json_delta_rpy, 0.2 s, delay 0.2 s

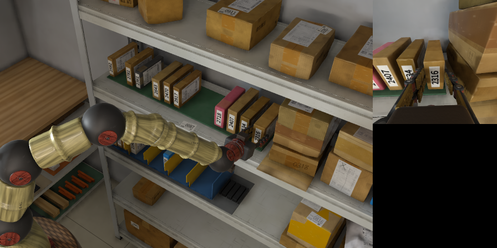R 819 -368 444, 94 -1 -34, -1 -100 0, 45. Base. Camera -233 -797 1483, 61 43 -67, 58 -81 0

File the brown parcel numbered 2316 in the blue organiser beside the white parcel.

{"arm": {"position": {"x": -0.8, "y": 0.1, "z": 0.6}, "grip": 0.27}}
